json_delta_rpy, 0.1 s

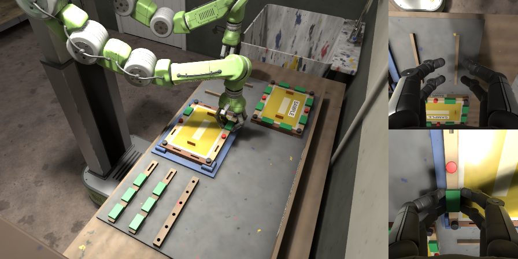R 587 10 59, 1 0 -100, -100 0 -1, 25, tips 18 -21 146, 18 20 146, -18 20 146, -18 -21 146. L 460 314 130, 0 0 -100, 0 100 0, 30, tips 18 23 146, 18 -23 146, -18 -23 147, -18 23 147. Base. Camera 800 -720 813, -31 62 -72, 89 45 0

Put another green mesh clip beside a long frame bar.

{"right": {"position": {"x": -0.2, "y": -0.9, "z": 1.1}, "grip": 0.27, "thumb": {"thumb_x": 0.0, "thumb_y": -5.1, "thumb_z": 0.0}, "index": {"index_x": 0.0, "index_y": 4.2, "index_z": 0.0}, "middle": {"middle_x": 0.0, "middle_y": 5.2, "middle_z": 0.0}, "ring": {"ring_x": 0.0, "ring_y": -4.3, "ring_z": 0.0}}}
